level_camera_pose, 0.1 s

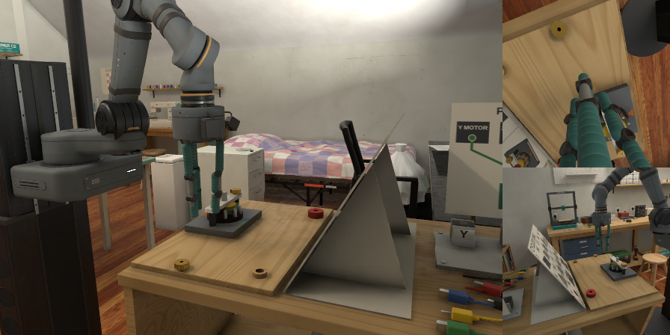R -103 230 737, -1 100 1, -100 -1 1, 36. Base. Camera 330, 0 20 98, 100 2 0
R474557434499600501400499501036 B500500500

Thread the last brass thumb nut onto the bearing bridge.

R471562423500600500404500472036
